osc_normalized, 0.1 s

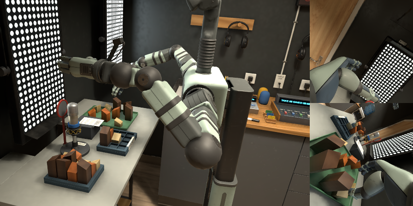R 518 -412 131, 36 6 -93, 32 93 18, 51, tips 12 8 104, 20 71 105, 5 71 105, -8 34 55. L 472 309 515, 45 -89 -9, -90 -44 -4, 81, tips 13 10 103, 18 -89 104, 3 -89 105, -11 -90 102. Base. Camera 174 1060 710, 6 -92 -38, -99 -10 7

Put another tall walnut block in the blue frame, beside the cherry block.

[0.001, 0.003, -0.036, 0.000, 0.000, 0.000, -0.27, 0.000, 0.000, 0.000, 0.000, 0.000, 0.000, 0.000, 0.000, 0.000, 0.000, 0.000, 0.000, 0.000, 0.000, 0.000, 0.000, 0.000, 0.000, -1.00, 0.000, 0.000, 0.000, 0.000, 0.000, 0.000, 0.000, 0.000, 0.000, 0.000, 0.000, 0.000, 0.000, 0.000, 0.000]
